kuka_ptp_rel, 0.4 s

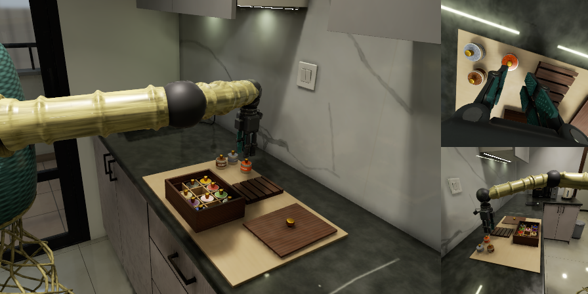R joints 95 4 76 59 102 81 -142, 896 147 119, 0 0 -100, 28 -96 -1, 36. Torso joints 717. Base. Camera 458 -1013 656, 26 88 -39, 96 -27 3

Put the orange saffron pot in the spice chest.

PTP_REL {A1 -1.22, A2 -3.05, A3 -0.03, A4 -5.00, A5 -0.04, A6 0.09, A7 -1.78}
